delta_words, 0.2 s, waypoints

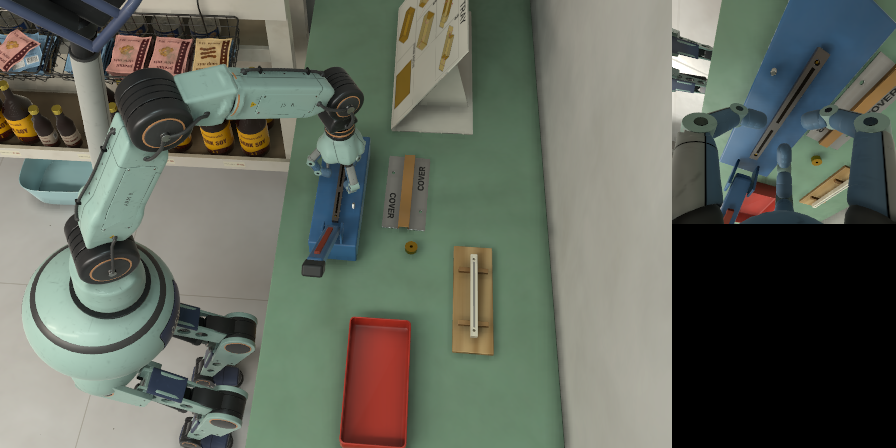R -32 1238 908, 0 100 -1, 99 0 -13, 42, tips 0 -29 132, 25 15 132, -25 15 132. Base. Camera 1334, -3 84 54, 100 4 0

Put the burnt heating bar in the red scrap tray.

R right 1 down 12 near 1 close 9t500505500i497498500m504497500
